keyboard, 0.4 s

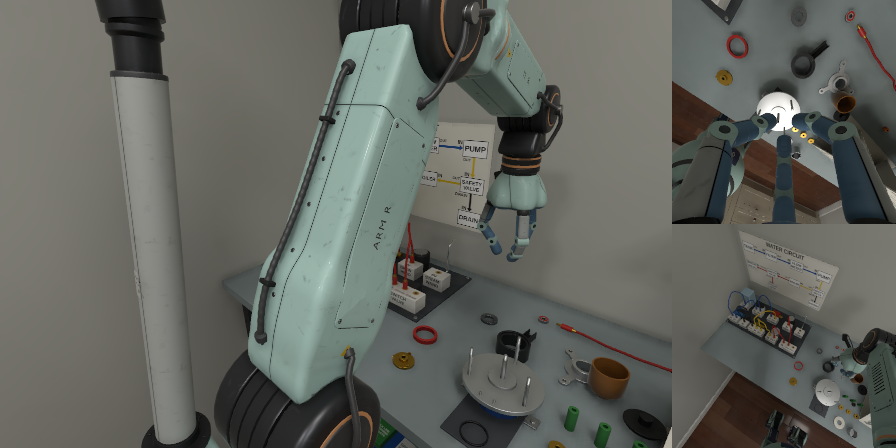R 308 309 594, 0 100 0, 81 0 -58, 21, tips 0 -18 147, 16 10 147, -16 9 146. Base. Camera 590, -2 38 93, 100 5 0

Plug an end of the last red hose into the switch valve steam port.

B 0 -42 0.0
